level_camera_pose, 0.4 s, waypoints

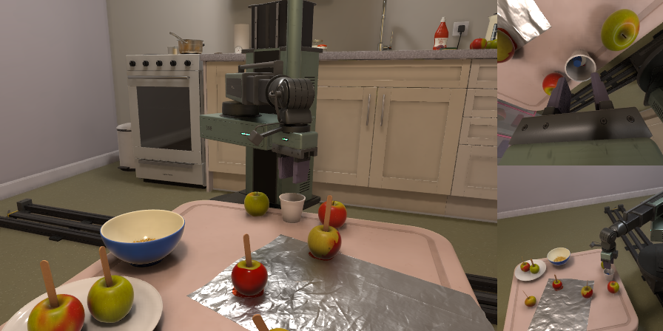R 104 224 780, 0 100 0, -60 0 80, 36. Base. Camera 337, 0 25 97, 100 0 0
R526556445500600500440500580036 B500500500

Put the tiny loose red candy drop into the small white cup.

R526547445500600500440500580036
